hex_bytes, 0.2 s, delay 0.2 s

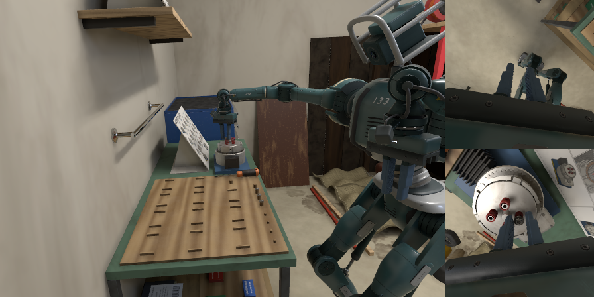R -3 389 1408, 1 100 -1, -91 1 42, 21. L 329 269 519, 1 100 0, -45 1 90, 21. Base. Camera 536, -1 30 95, 100 5 0

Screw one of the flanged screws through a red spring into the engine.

8008008008067FF93EE69800800800800800800CF1800800800
